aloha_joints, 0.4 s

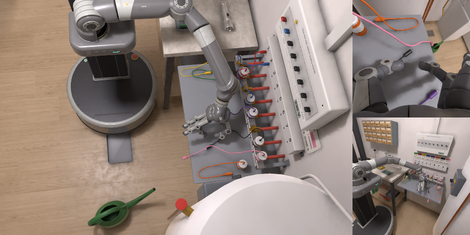R joints -96 87 -74 77 30 57 127, 567 493 49, 62 -26 -74, -25 -96 13, 34, tips 0 -30 158, 30 125 157, 0 27 160, -30 125 157. Torso joints 736. Base. Camera 955 190 1597, -30 9 -95, 11 99 6
[-1.684, 1.521, -1.293, 1.335, 0.525, 0.996, 2.210, 0.22, 0.000, -0.030, 0.158, 0.030, 0.125, 0.157, 0.000, 0.027, 0.160, -0.030, 0.125, 0.157, 0.736, 0.000, 0.000, 0.000]

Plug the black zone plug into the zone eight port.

[-1.530, 1.633, -1.346, 1.070, 0.444, 1.200, 2.378, 0.23, 0.000, -0.030, 0.158, 0.030, 0.124, 0.157, 0.000, 0.027, 0.160, -0.030, 0.124, 0.157, 0.736, 0.000, 0.000, 0.000]
